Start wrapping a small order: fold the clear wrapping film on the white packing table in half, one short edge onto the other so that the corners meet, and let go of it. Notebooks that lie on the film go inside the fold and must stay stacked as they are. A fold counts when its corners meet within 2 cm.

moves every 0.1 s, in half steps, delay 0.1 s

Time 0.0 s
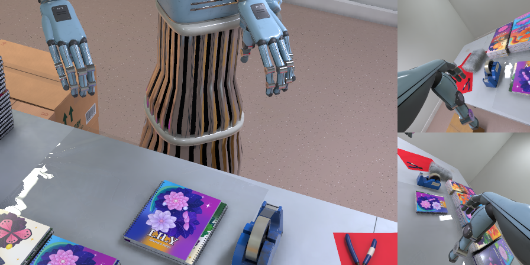C540 R445702540500600500541500409108t516523626i525655627m507655627r489656622l472656603e398669641 L545697542500600500458500591108t516477626i525345627m507345627r489344622l472344603e555712614

hold
Ri499500500m500498500
Ri497500500m499478502r500488503l500497502
Ri494500500m498444492r499453501l502470515
Ri493500500m500429471r500422477l507429508
Ri495500500m502444455r502428450l509415471
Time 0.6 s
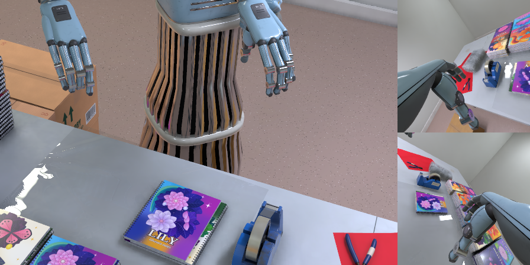C540 R445702540500600500541500409094t516523626i520655627m505610624r488620625l473634615e398669641 L545697542500600500458500591108t516477626i525345627m507345627r489344622l472344603e555712614

Rr502461454l504445448
Rr502489475l501481460
Rm500498495l500499482
Rm500499498r500499497l501499494
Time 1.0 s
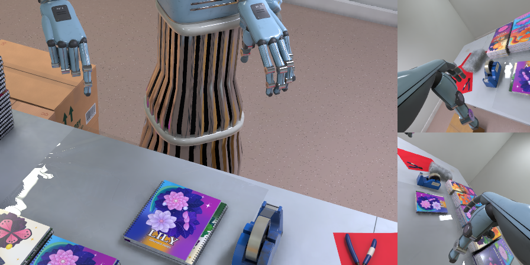C540 R445702540500600500541500409073t516523627i516655627m507570583r490563574l479561569e398669641 L545697542500600500458500591108t516477626i525345627m507345627r489344622l472344603e555712614

Rr500500498l501500496
Rt500501500i500498500
R498510508496498500500t500508501i500488500l501500498e510522516 L502500505
R494526521491496500500t500510502i500488500l501500499e524550541 L503500508
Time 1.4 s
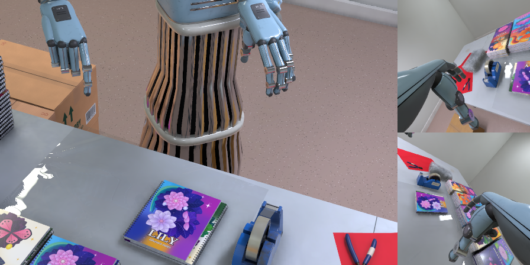C540 R445702540500600500542500409071t516524627i517653627m507569581r491563571l479561564e398669641 L545697542500600500458500591108t516477626i525345627m507345627r489344622l472344603e555712614

R496526522491496500500t500511500i500488500e526546537
R499512511t500513500i500488500e513524518
Ri500488500
R500500500i500489500
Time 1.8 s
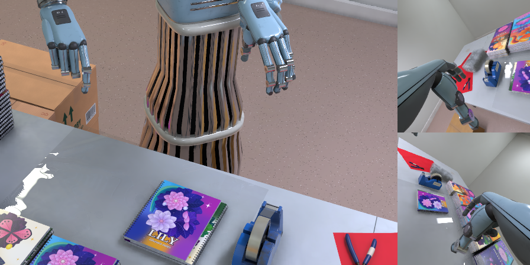C540 R444706543500600495544495410047t516539628i517635627m507569581r491563571l479561563e402677648 L545697543500600500458500591108t516477626i525345627m507345627r489344622l472344603e555712614

Ri499495500
Rt500504499i499496500
Rt500509500i500498500
Rt500502500i501496500m500500499r500500499l501500499
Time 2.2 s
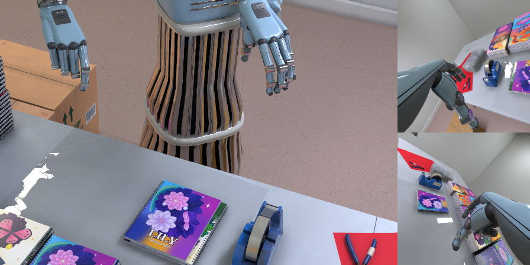C540 R444706543500600495544495410038t516543628i516627627m507569582r491563571l479561563e402677648 L545697543500600500458500591108t516477626i525345627m507345627r489344622l472344603e555712614

Rt500501500i501500500m500499500r499500500l501500500
R501502503t500505500i500501500 L504500502
R497516514496498500500t500505500r500500501 L520500505
R494532526490494502500t500505500 L536498509
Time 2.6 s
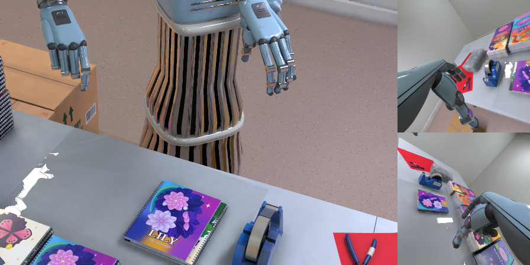C540 R444707544500600495544495410033t517548628i517626627m507569582r490563571l479561563e403677648 L546697543500600500459500591108t516477626i525345627m507345627r489344622l472344603e555712614

R491546540486492502500t499500500i500497500m500500499r500500499l501500499 L550498511
R489558548482492500500t499502500i499500500r499500500l501500500e564546583 L560500514
R489562553482492500500i500501500e580556582 L564500516
R492562556482492500500e579540575 L564500516
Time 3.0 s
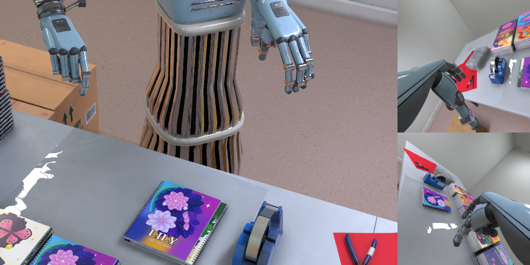C540 R442718552500599483549485414030t516551628i516625627m507569581r490563571l479561563e412684662 L558697545500600500459500591108t516477626i525345627m507345627r489344622l472344603e560714616

R495564560484490501500t500501500e576526567 L563500513
R494566562484490501500 L563500513e541504512
R497568565484490501500 L563500513e547504512
R498568568483490503500e574520539 L563500513e543504512
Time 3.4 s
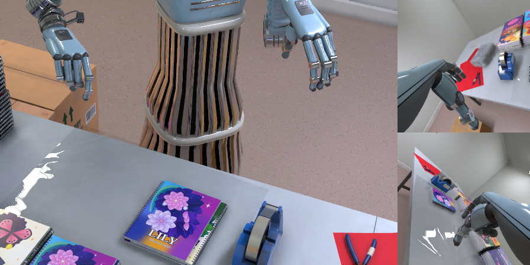C540 R441732565502595470554474420030t517551628i516626627m507569581r490563572l479561563e430692677 L571697548500600500459500591108t516477626i525345627m507345627r489344622l472344603e568715619

R498568568483490503500e569518528 L558500513e547502514
R498564564486492502500 L552500512e559498516
R501550552490492502500 L542500510e562494515
R502534537493494501500 L530498506e549492513
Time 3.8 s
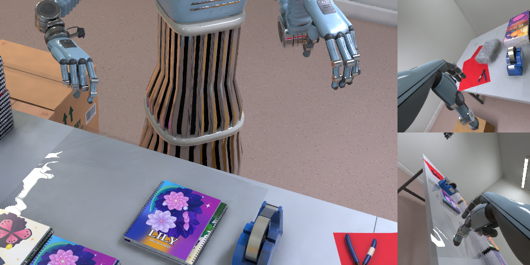C540 R441746579503591458559464427030t517551628i516626627m507569581r490563572l479561563e447697684 L584698551500600500459500591108t516477626i525345627m507345627r489344622l472344603e579716622

R499518520 L516498504e525496508
Le508498502
hold
hold
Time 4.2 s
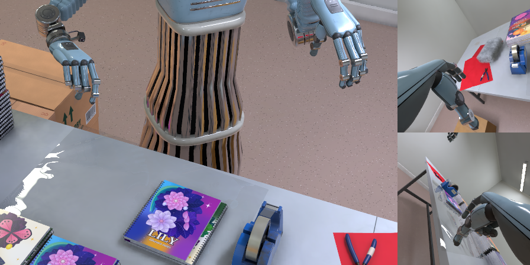C540 R441750582504589456560462429030t517551628i516626627m507569581r490563572l479561563e451698684 L587697552500600500459500591108t516477626i525345627m507345627r489344622l472344603e586714623

R498520513496498496500
R499542524490498493500
R500550527487500489500e510520485
R500548527487500489500e496514485
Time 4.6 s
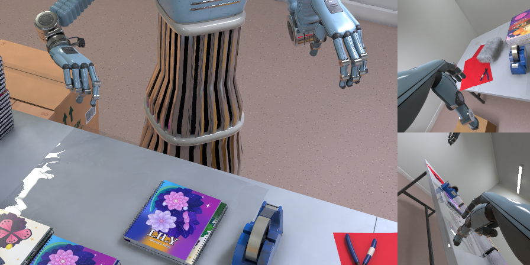C540 R441755585508587451559456432030t517551628i516626627m507569581r490563572l479561563e453700683 L587697552500600500458500591108t516477626i525345627m507345627r489344622l472344603e586714623

R499548529489498490500e496518480
R499544529489500490500e500522478
R501528516e501514485
Re498504495 L500500500
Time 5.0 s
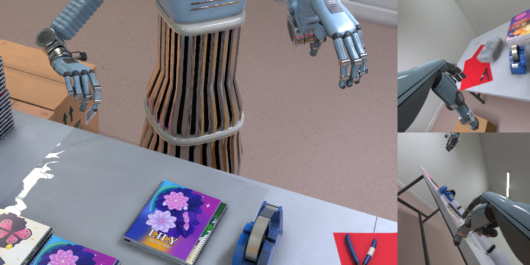C540 R441765591514581443555446436030t517551628i516626627m507569581r490563572l479561563e453705679 L587697552500600500458500591108t516477626i525345627m507345627r489344622l472344603e586714623

R500500500
hold
R501500498500500500500
R504504487496500496500
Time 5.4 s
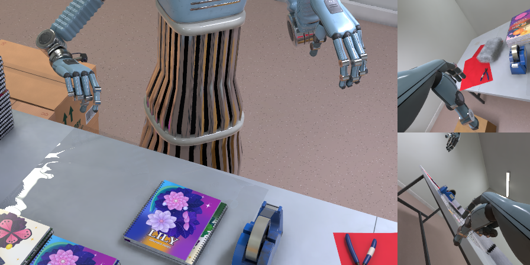C540 R441765591514581444555446436030t517551628i516626627m507569581r490563572l479561563e453705678 L587697552500600500458500591108t516477626i525345627m507345627r489344622l472344603e586714624

R511510474493500492500
R512512468493500492500
R511510465494500495500
R509508464496500496500
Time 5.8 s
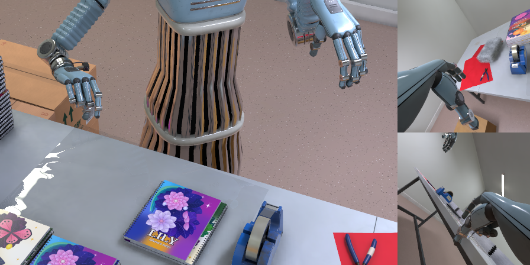C540 R443767585519577440552440439030t517551628i516626627m507569581r490563572l479561563e453709674 L587697552500600500458500591108t516477626i525345627m507345627r489344622l472344603e586714624

R508506462
R506504456
R506504456
R503500466
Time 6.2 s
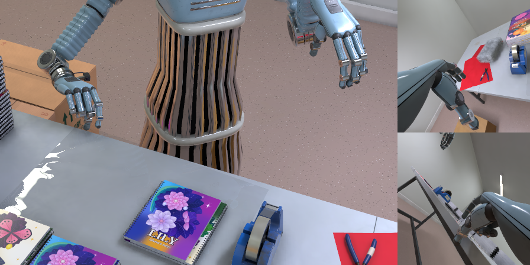C540 R445768576520576439551439440030t517551628i516626627m507569581r490563572l479561563e452713668 L587697552500600500458500591108t516477626i525345627m507345627r489344622l472344603e586714624

R503492477503500504500
R505476485509500509500
R507464490515500514500
R506460487517500515500e481468538
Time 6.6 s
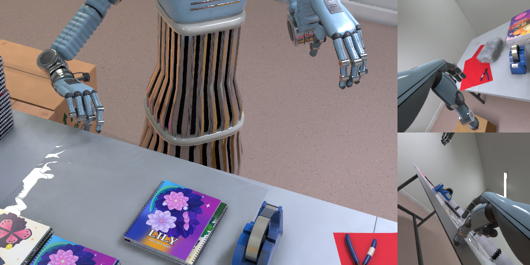C540 R446765571516580443554444437030t517551628i516626627m507569581r490563572l479561563e451713667 L587697552500600500458500591108t516477626i525345627m507345627r489344622l472344603e586714624

R506464483515500514500e475470528
R504480488e484482514
R501492498501500503500e496494504
hold
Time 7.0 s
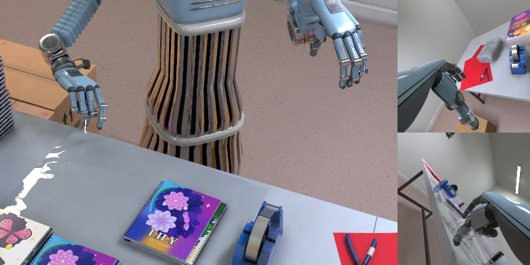C540 R446760569509586450558455433030t517551628i516626627m507569581r490563572l479561563e447707674 L587697552500600500458500591108t516477626i525345627m507345627r489344622l472344603e586714623

R500500500
Rt500505500i500495500
R499502502
Ri500495500m500499500
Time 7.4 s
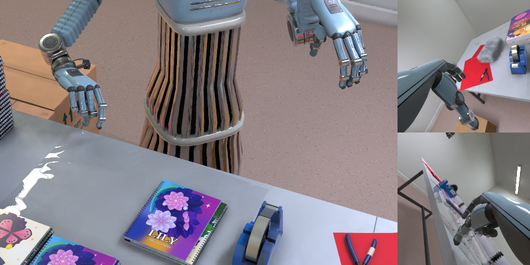C540 R446760569509586450559455433027t517554628i516624627m507570581r490563572l479561563e447707674 L587697552500600500458500591108t516477626i525345627m507345627r489344622l472344603e586714624

R499502502502500501500t499504499i500495500
R497502501i500495500
R496502503t499504499i500495500
R498502504t499505499i500495500
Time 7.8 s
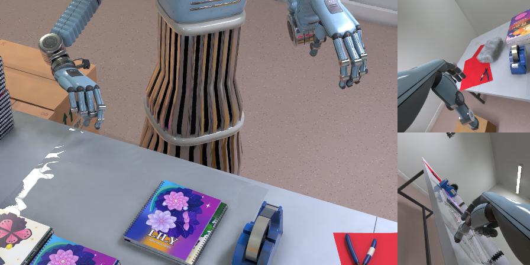C540 R446760569509587451559455432019t517558627i516617627m507569581r490563572l479561563e447707674 L587697552500600500458500591108t516477626i525345627m507345627r489344622l472344603e586714624

R499502502t499505499i500495500
R499502502t499505499i500495500
R496502503502500501500t500505499i500495500
R496502503t500505500i500495500
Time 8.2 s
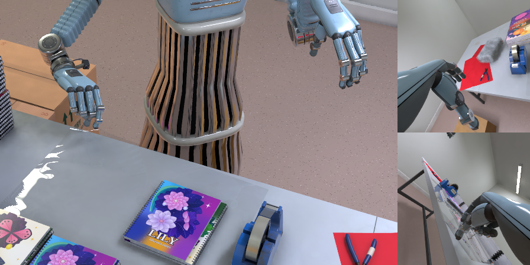C540 R446761570509587451559456432009t517564627i516611627m507569581r490563572l479561563e447707674 L587697552500600500458500591108t516477626i525345627m507345627r489344622l472344603e586714624

R499502502t499505501i500495500
R499504502t499505500i500495500
Rt499506499i500495500
R496502503502502501500i500495500
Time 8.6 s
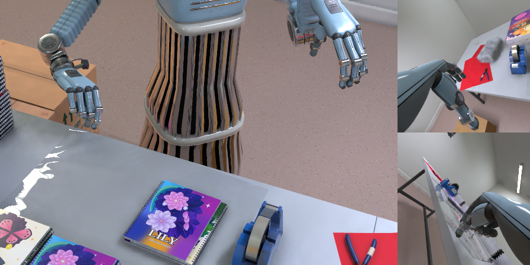C540 R445762570509587451559456432001t517570627i516606627m507569581r490563572l479561563e447707674 L587697552500600500458500591108t516477626i525345627m507345627r489344622l472344603e586714624

Ri500495500
R498502504i501495500
Ri501495500
R499502502i501495500
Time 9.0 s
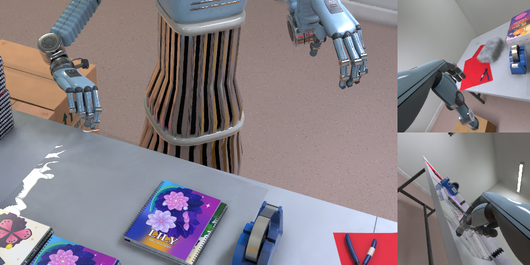C540 R445762571508587452559457431000t517572627i517602628m507569581r490563572l479561563e447706674 L587697552500600500458500591108t516477626i525345627m507345627r489344622l472344603e586714624

R499504502t498495501i500495500
R496504503i500495500
Ri500495500
R500498500501500503500i501494500
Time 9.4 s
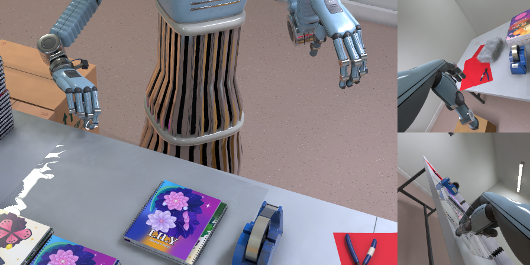C540 R444763571508587452558457431000t517570628i518598628m506567582r490563572l479561563e447707674 L587697552500600500458500591108t516477626i525345627m507345627r489344622l472344603e586714624

Ri501494500
R500500500500500500500i500494500
Rt499505499i500498499l501500499
R500500500t499509498i500498499m501501497r500500497l501500497
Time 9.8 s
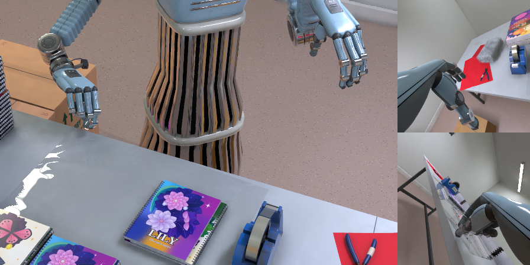C540 R444763571507588452559458431000t517571628i518593628m507568582r490563572l479561563e447706674 L587697552500600500458500591108t516477626i525345627m507345627r489344622l472344603e586714624

Rt500516495i502489496m501500497r500500496l501500496
Rt500521492i503480492m500499496r500500496
Rt500523490i504476489m500499496r500500496l501500496
Rt500522490i504477489m500499496r500500496
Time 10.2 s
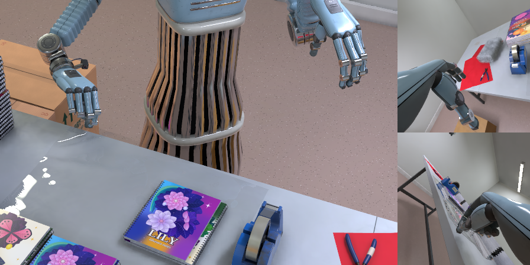C540 R444763571507588452559458431000t518578626i520589626m507570580r490562567l479561559e447706674 L587697552500600500458500591108t516477626i525345627m507345627r489344622l472344603e586714624

Rm501499496r500500496l501500497
Rr500500496l501500497
Rm501499496r500500496l501500497
Rt501522490l500500497
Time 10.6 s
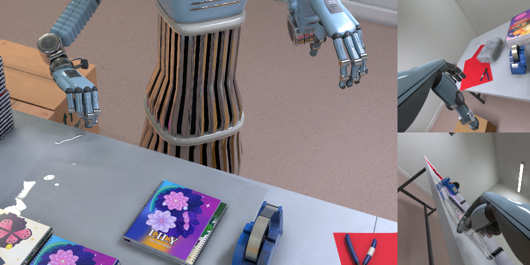C540 R444763571507588452559458431000t517579626i519589626m507571579r491562562l479561555e447706674 L587697552500600500458500591108t516477626i525345627m507345627r489344622l472344603e586714624

Rr499501498l500501497
Rm500499496r499501498
Ri505476489r499502498l500501498
Rt501523489
Rm501499496r500502499
R503492495506500505500
R510476485516502512500
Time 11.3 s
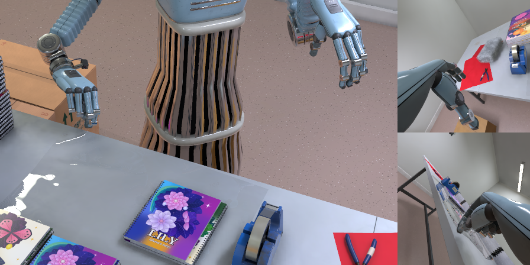C540 R444763571507588452559458431000t517579626i519589626m507572579r490564558l478563551e447706674 L587697552500600500458500591108t516477626i525345627m507345627r489344622l472344603e586714624

R514466476522504518500m500499496
R515464474523506521500
R514464471523506521500
R518464469522504518500
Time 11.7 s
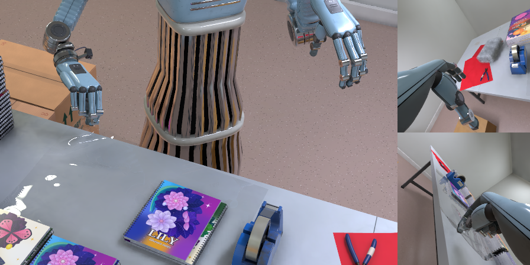C540 R446757567495594466561476424000t517579626i519589627m506573578r491564558l478563551e437698677 L587697552500600500458500591108t516477626i525345627m507345627r489344622l472344603e586714624

R524464465521504517500m501499496
R522466464522504518500
R517470461524506519500
R515474461526508520500m500499496
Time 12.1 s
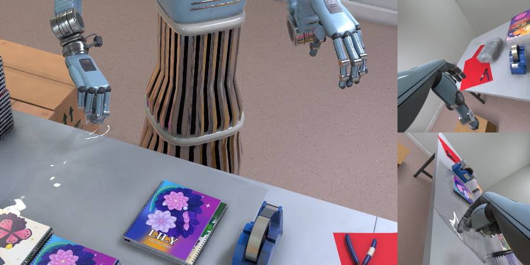C540 R450750561481597483561499421000t516580626i519590627m507573578r491564558l478563551e425695669 L587697552500600500458500591108t516477626i525345627m507345627r489344622l472344603e586714624

R516474459526508520500t503523490i505475488m500499496
R517474457526506520500
R520476454529506519500m501499496
R520478452529506519500i505474487m501499496
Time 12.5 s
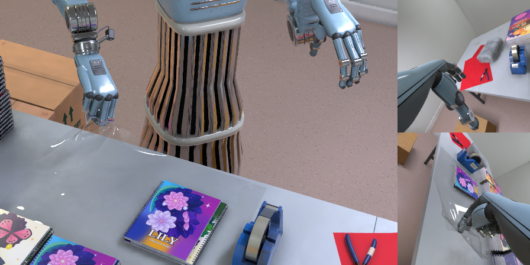C540 R453743551464593506554526420000t515581626i519590627m506576576r491564558l478563551e420706640 L587697552500600500458500591108t516477626i525345627m507345627r489344622l472344603e586714624

R520480450529506519500
R522480451527506518500t503522490
R525480450526504515500
R527484446524502514500e515474371
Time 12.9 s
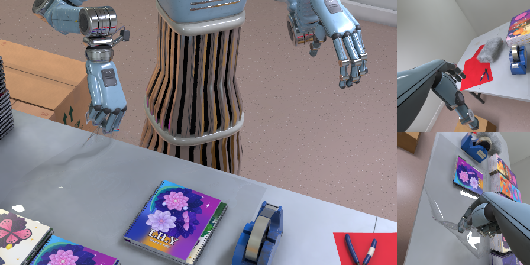C540 R457739542454585525546547425000t515581626i519590628m506577575r491564558l478563551e420706615 L587697552500600500458500591108t516477626i525345627m507345627r489344622l472344603e586714624

R528486443521502512500e509454377
R530486439519500512500e510444385
R535488435517500511500e523442391
R537488429515500510500e537444398
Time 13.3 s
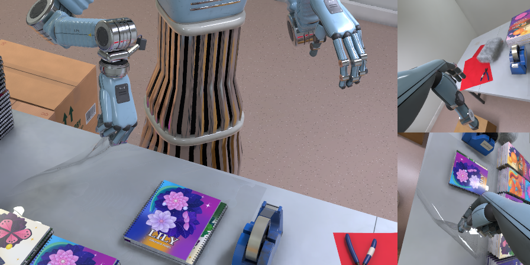C540 R463736530446574539540564434000t515582625i519590628m506577575r491564558l478563551e423698588 L587697552500600500458500591108t516477626i525345627m507345627r489344622l472344603e586714623

R542488429513500506500e546448407
R547492432509500504500e553458421
R551494438504498502500e557476439
R556498445
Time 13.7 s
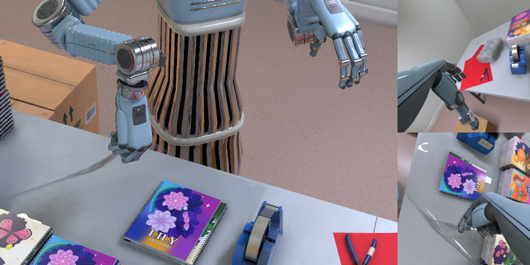C540 R473733514441565548534574442000t515582625i519590628m506577575r491564558l478563551e437685563 L587697552500600500458500591108t516477626i525345627m507345627r489344622l472344603e586714623

R562500452493496496500
R565500454488492492500
R566502457487490491500
R565504463487488491500
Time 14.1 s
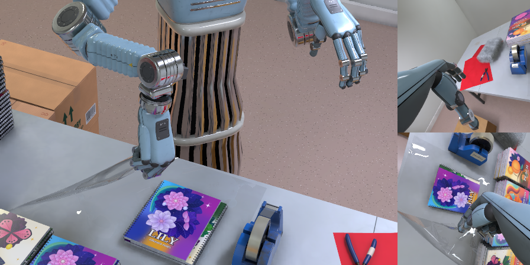C540 R484733504442568544538571441000t515582625i519590628m506577575r491564558l478563551e446685558 L587697552500600500458500591108t516477626i525345627m507345627r489344622l472344603e586714623

R568506471483488489500
R572506485482488487500
R574508499481486484500
R577510511479486483500
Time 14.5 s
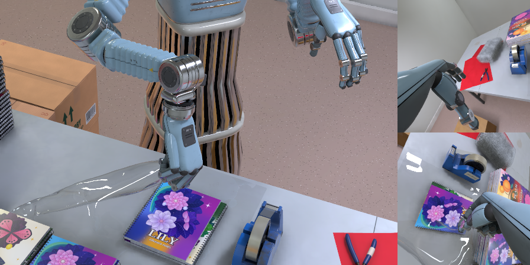C540 R499735496444576532548561437000t514581626i519590628m506577575r491564558l478563551e454687556 L587697552500600500458500591108t516477626i525345627m507345627r489344622l472344603e586714623

R577514520479486483500
R574516526483484485500
R569520532487484487500
R562522533490486488500
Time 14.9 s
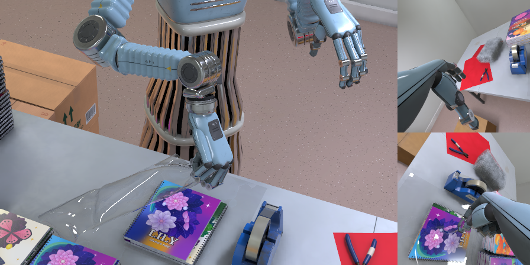C540 R516738499451586514561546436000t514581626i519590627m506577575r491564558l478563551e456693559 L587697552500600500458500591108t516477626i525345627m507345627r489344622l472344603e586714623

R559528538492486489500
R559532543493486492500
R556536545495484493500
R553538546495484493500
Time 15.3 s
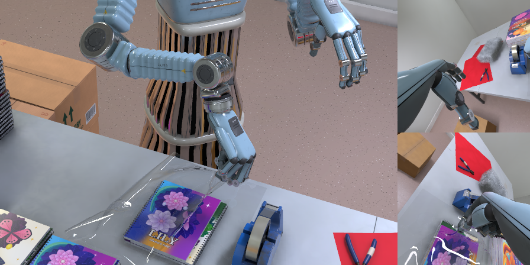C540 R530744507456590503571537440000t514581626i519590627m506577575r491564558l478563551e459700563 L587697552500600500458500591108t516477626i525345627m507345627r489344622l472344603e586714623

R549542545495482493500
R547544541496480494500
R545548540496476494500
R540552540497474492500
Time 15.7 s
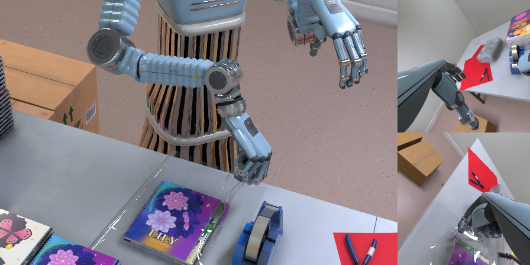C540 R542753516460592494580531449000t514581626i519590627m506577575r491564558l478563551e462705568 L587697552500600500458500591108t516477626i525345627m507345627r489344622l472344603e586714623

R525542530500480496500
R505524513503490504500
R489512504
R485506499
